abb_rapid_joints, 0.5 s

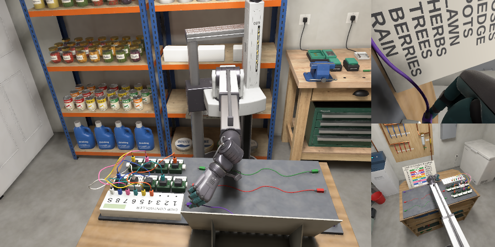R joints 11 94 305 -47 -58 6, 898 -302 86, -16 -67 -73, 95 -30 7, 0, tips 15 40 120, 17 61 122, 7 32 72, -8 28 65, -17 31 56. Torso joints 555. Base. Camera 1678 -334 925, -84 4 -54, 9 99 -7
MoveAbsJ [10.7,94.3,305.4,-47.0,-58.1,6.0], vmax, fine, tool0;
g_MoveTo 0.0;
Set_thumb [15.0,39.9,120.3];
Set_index [16.8,61.1,122.0];
Set_middle [6.8,31.8,72.4];
Set_ring [-7.7,28.5,64.8];
Set_little [-16.8,31.1,56.5];
Set_torso [555.3];
Set_base [0.0,0.0,0.0];

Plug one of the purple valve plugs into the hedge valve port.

MoveAbsJ [14.3,100.7,290.0,-32.6,-61.1,12.9], vmax, fine, tool0;
Set_thumb [19.9,67.8,103.8];
Set_index [21.7,29.1,107.3];
Set_middle [7.1,32.0,70.5];
Set_ring [-7.8,28.5,63.7];
Set_little [-16.5,31.3,56.8];
Set_base [0.0,0.1,0.0];
